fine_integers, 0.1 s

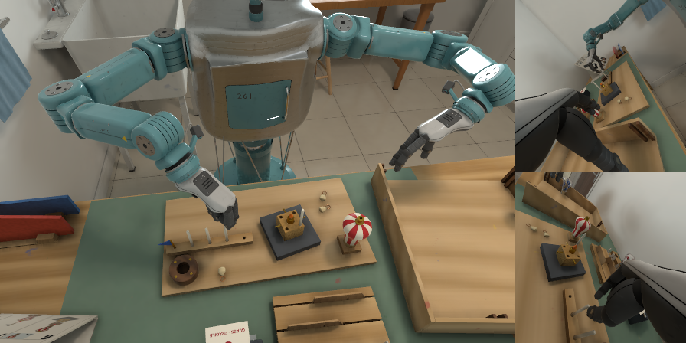R 594 -146 115, 4 3 -100, 71 70 5, 7, tips 15 31 124, 15 63 126, 7 44 75. L 509 313 133, 8 -25 -97, -33 91 -26, 96, tips 15 12 123, 21 -106 124, 4 -106 125. Base. Camera 942 -124 668, -64 10 -76, 16 99 -1
59353,-14578,11484,12043,28730,688,708,1460,3104,12443,1519,6252,12585,665,4372,7453,50944,31347,13341,-5313,30279,-4011,9600,1519,1198,12310,2118,-10567,12424,409,-10621,12529,0,0,0

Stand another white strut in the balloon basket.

59373,-14465,10885,12083,28814,812,756,1464,3069,12443,1509,6249,12582,662,4375,7467,50927,31327,13316,-5312,30282,-4012,9600,1520,1198,12310,2118,-10567,12424,409,-10621,12529,-2,9,0
